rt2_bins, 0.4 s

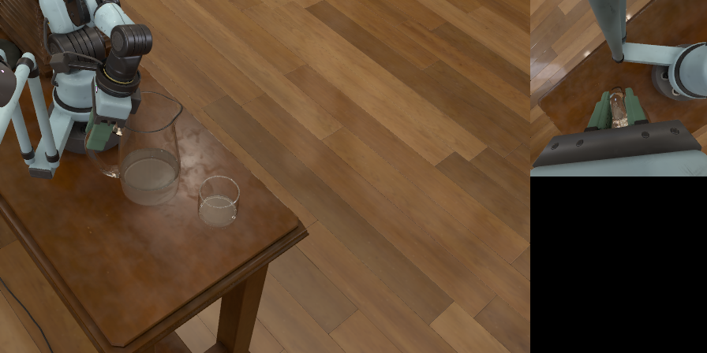R 72 -170 166, -32 -10 -94, -29 96 0, 26. Camera 323 -858 947, 5 64 -77, 99 6 12

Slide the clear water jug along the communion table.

0 130 146 128 128 128 72 254
